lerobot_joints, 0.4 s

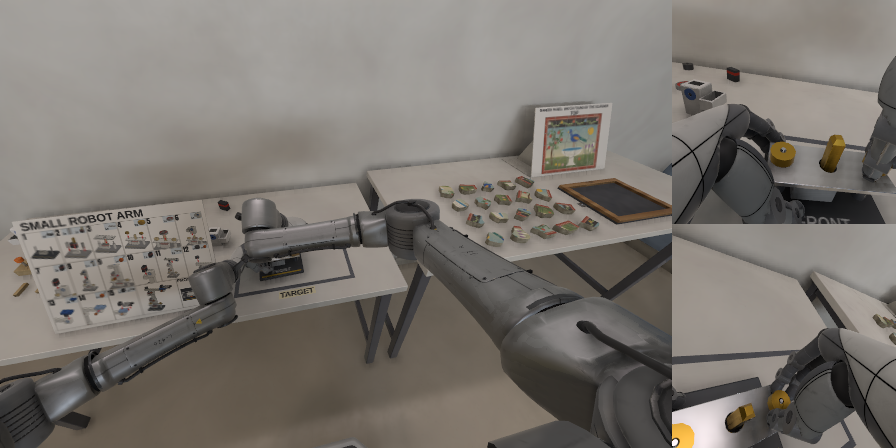R joints 71 17 -80 84 43 -102 125, 685 9 75, 0 1 -100, 71 -70 -1, 17, tips 16 33 134, 26 66 136, 7 67 135, -11 45 62. L joints 34 42 -61 101 1 -44 119, 681 101 30, 26 -63 -73, -94 -34 -5, 55, tips 13 -18 134, 25 -90 135, 7 -88 135, -11 -44 70. Torso joints 670. Base. Camera 136 -15 637, 74 -15 -66, -20 -98 0
{"right_j1.pos": 71.2, "right_j2.pos": 17.4, "right_j3.pos": -79.6, "right_j4.pos": 84.1, "right_j5.pos": 42.7, "right_j6.pos": -101.8, "right_j7.pos": 125.1, "right_grip.pos": 16, "right_thumb_x.pos": 15.7, "right_thumb_y.pos": 33.4, "right_thumb_z.pos": 134.4, "right_index_x.pos": 26.5, "right_index_y.pos": 66.3, "right_index_z.pos": 136.0, "right_middle_x.pos": 6.6, "right_middle_y.pos": 67.0, "right_middle_z.pos": 134.9, "right_ring_x.pos": -10.7, "right_ring_y.pos": 44.8, "right_ring_z.pos": 61.9, "left_j1.pos": 34.0, "left_j2.pos": 42.1, "left_j3.pos": -61.1, "left_j4.pos": 101.1, "left_j5.pos": 0.9, "left_j6.pos": -43.9, "left_j7.pos": 118.7, "left_grip.pos": 53, "left_thumb_x.pos": 13.3, "left_thumb_y.pos": -17.9, "left_thumb_z.pos": 133.7, "left_index_x.pos": 25.4, "left_index_y.pos": -90.1, "left_index_z.pos": 135.4, "left_middle_x.pos": 7.4, "left_middle_y.pos": -88.4, "left_middle_z.pos": 134.8, "left_ring_x.pos": -10.6, "left_ring_y.pos": -43.8, "left_ring_z.pos": 70.2, "t1.pos": 670.2, "forward.pos": 0.0, "left.pos": 0.0, "turn_left.pos": 0.0}

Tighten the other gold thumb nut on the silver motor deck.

{"right_j1.pos": 71.4, "right_j2.pos": 15.9, "right_j3.pos": -79.0, "right_j4.pos": 81.9, "right_j5.pos": 43.5, "right_j6.pos": -104.1, "right_j7.pos": 127.0, "right_grip.pos": 2, "right_thumb_x.pos": 15.8, "right_thumb_y.pos": 41.6, "right_thumb_z.pos": 132.3, "right_index_x.pos": 25.6, "right_index_y.pos": 61.5, "right_index_z.pos": 135.1, "right_middle_x.pos": 6.8, "right_middle_y.pos": 64.4, "right_middle_z.pos": 133.6, "right_ring_x.pos": -10.7, "right_ring_y.pos": 45.9, "right_ring_z.pos": 59.7, "left_j1.pos": 33.6, "left_j2.pos": 41.6, "left_j3.pos": -61.3, "left_j4.pos": 100.2, "left_j5.pos": 0.0, "left_j6.pos": -43.6, "left_j7.pos": 118.6, "left_grip.pos": 60, "left_thumb_x.pos": 12.4, "left_thumb_y.pos": -12.4, "left_thumb_z.pos": 134.3, "left_index_x.pos": 25.4, "left_index_y.pos": -90.3, "left_index_z.pos": 135.4, "left_middle_x.pos": 7.2, "left_middle_y.pos": -90.6, "left_middle_z.pos": 135.1, "left_ring_x.pos": -10.5, "left_ring_y.pos": -43.8, "left_ring_z.pos": 69.4, "t1.pos": 669.6, "forward.pos": 0.0, "left.pos": 0.0, "turn_left.pos": 0.0}
